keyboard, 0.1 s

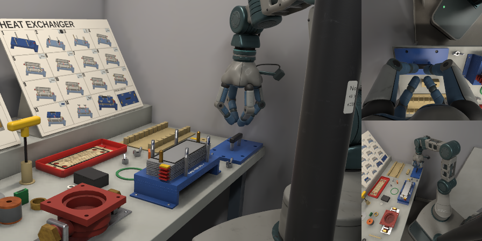R 169 278 1076, 0 100 0, -96 0 -28, 23, tips 0 -23 155, 19 0 153, 0 19 153, -20 0 153. Base. Camera 369, 1 26 97, 100 -5 0

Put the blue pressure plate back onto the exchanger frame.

> f10 w1 z16
